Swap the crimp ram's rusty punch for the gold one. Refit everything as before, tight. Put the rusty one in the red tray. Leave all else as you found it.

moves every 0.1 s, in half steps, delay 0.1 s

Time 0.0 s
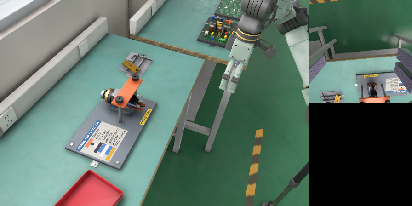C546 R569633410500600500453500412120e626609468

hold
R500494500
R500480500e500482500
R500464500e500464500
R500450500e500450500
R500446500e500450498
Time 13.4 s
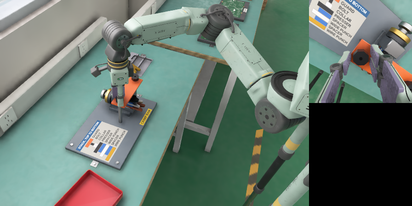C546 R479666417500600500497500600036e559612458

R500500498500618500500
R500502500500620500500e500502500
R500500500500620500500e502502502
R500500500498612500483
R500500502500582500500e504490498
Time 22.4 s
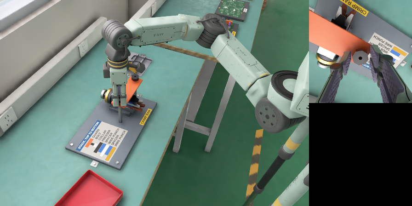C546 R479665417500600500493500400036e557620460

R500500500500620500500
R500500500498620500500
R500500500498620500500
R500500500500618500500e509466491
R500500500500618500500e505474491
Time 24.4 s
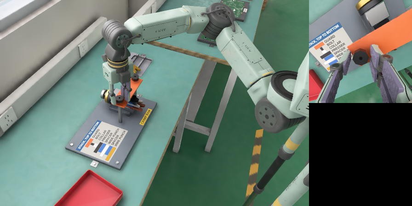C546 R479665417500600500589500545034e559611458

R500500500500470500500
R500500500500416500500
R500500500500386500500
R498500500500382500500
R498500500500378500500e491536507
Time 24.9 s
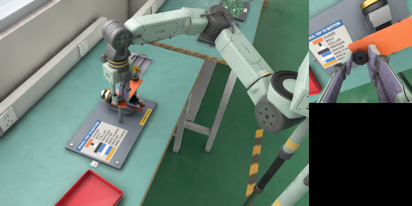C546 R479665417500600500557500582027e558616459

R498500500500380500500
R498500500500382500500
R498500500500380502500
R498500498500382502500
R498500498500380500500e502496500
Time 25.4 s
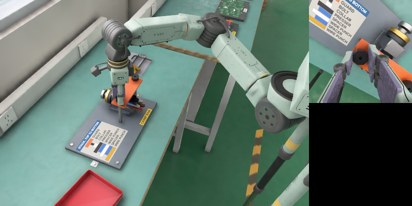C546 R479665417500600500456500590027e556623460

R500500498500380500500
R500500498500382502500
R500500498500380500500e502494500
R500500498500380500500
R500498498500382500500
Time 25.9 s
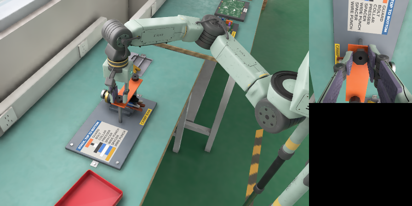C546 R479665417500600500400500507027e556622460

R500498498500382500500e498508500
R500496498500380500500e506488499
R500496498500380500500
R500494498500380500500
R500494498500388500500e502490498
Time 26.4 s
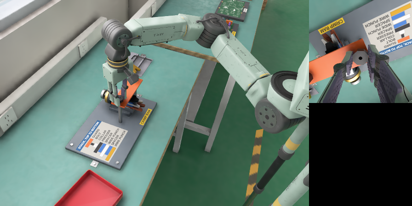C546 R479665417500600500445500417027e556623460

R500498500500430500500e508476497
R502500502500472500500
R500500500
hold
hold
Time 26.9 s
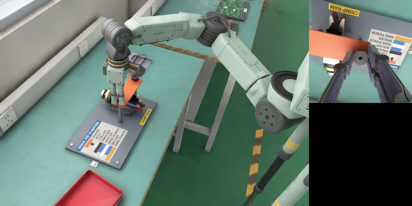C546 R479665417500600500484500401027e557620460

R500496500
R500492502
R500484500
R502478500
R504474498500504500500
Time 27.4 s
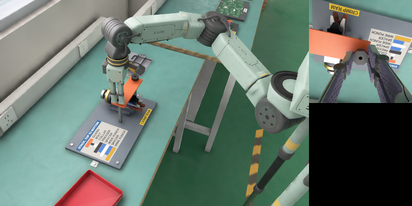C546 R479662417500600500483500401027e557619459

R512478497500514500500
R529490493500538500500
R551504486500564500500
R570514482500590500500
R580524479500604498500
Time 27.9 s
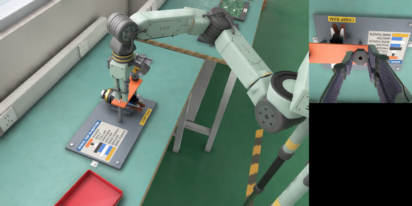C546 R485659415500600500460500408027e561615461

R576536480498610498500
R568548480498614498500e545502521
R557564484498614500500e536512520
R545576487498612500500e524526519
R541582489498614498500e518532518
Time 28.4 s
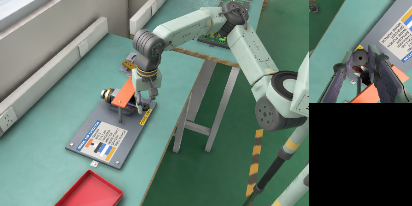C546 R503670410499600500402500480027e574613466

R537582490498612500500e516524514
R531578491500596500500
R525570493500576500500
R516556496498548500500
R506540499498522500500
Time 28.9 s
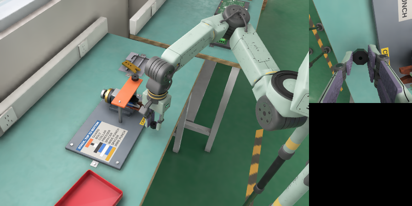C546 R512692408500600500425500566027e577618469

R502526500500506500500
R500516500
R500508500
R500502500500500500513
hold
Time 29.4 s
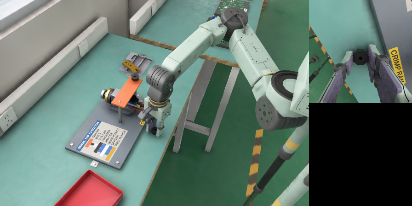C546 R512697408500600500429500570027e577619469

hold
hold
hold
hold
R500492500
R500480500
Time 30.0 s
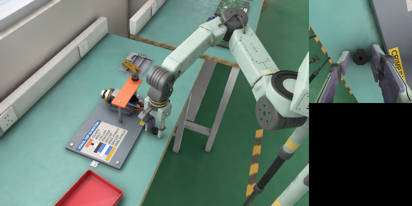C546 R512697408500600500429500570040e577619469

R500464500500502500500
R500448500500510500500
R496440504500534500500e510484497
R495434507500560500503e508492499
R493432513500586500500e508498501
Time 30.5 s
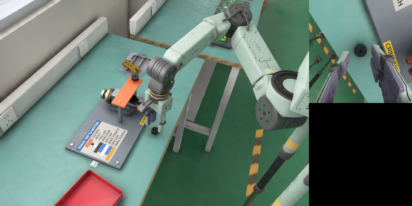C546 R512685408500600500440500580040e579615469

R492432517500604500500e510488499
R487440526498612500500e508498501
R482448534498612498503e508488497
R475458547500610498500e506492499
R472464553502608500500e504492498
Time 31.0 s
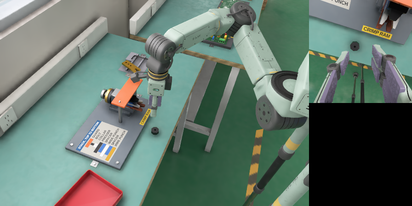C546 R509669415500600499528501596043e582613468

R470468556500608500500e508482495
R468468558500610500500e502492498
R469468562500612500500e500490496
R469474562500612500500e499482492
R467478562500612500500e495490494
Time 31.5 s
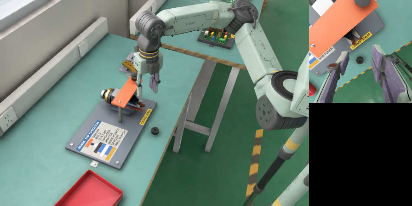C546 R501661429500600499595500531043e582610467

R467484562502610500500e490500497
R467490562500608500500
R468492558500600500500
R477492545502578500500
R485496530502550500500
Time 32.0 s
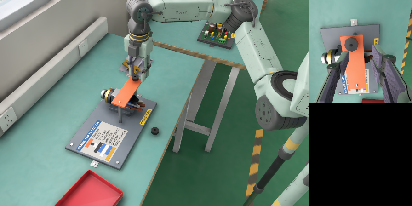C546 R493657445500600499581499442043e580607465

R493498513502524502500
R496500504
hold
R500500500
R500502500500498500495
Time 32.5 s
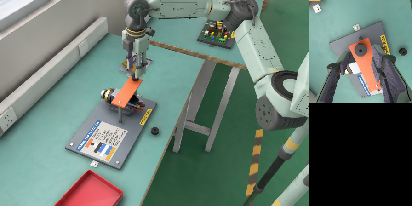C546 R491657447500600500571500430043e580606465

R500510500
R500522500
R500536500
R500542500
R500534500
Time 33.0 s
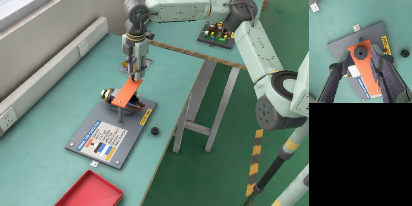C546 R491663447500600500572500430038e580609466

R500520500498500500481
hold
R500502500500500500500
R500500500
hold
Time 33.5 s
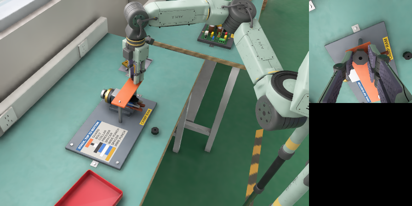C546 R491666447500600500572500430027e580610466

hold
hold
hold
R500500500500492500500
R500500500500454500500
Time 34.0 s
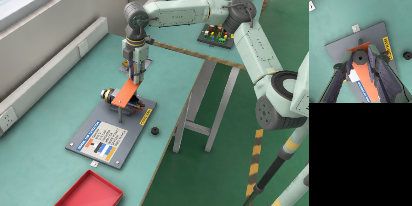C546 R491666447500600500572500430027e580610466

R500500500500408500500
R500500500500382500500
R500500500500380500500e493536511
R500500500500380500500
R500500500500380500500
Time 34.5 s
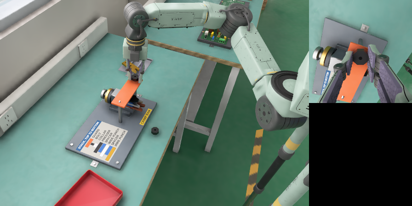C546 R491666447500600500598500518027e578617469

R500500500500378502500
R498500500500378502500
R498500500500380502500
R498500500500380502500e498508502
R498500500500380502500e502496500
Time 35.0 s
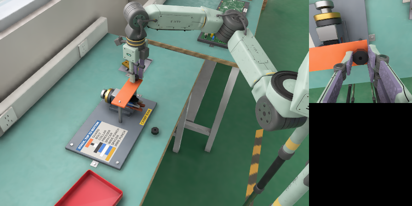C546 R492666447501600500533500595027e577622470

R498500500500378502500
R498500500500378502500
R498500498500380502500e504494500
R498500498500378502500
R498500498500378502500
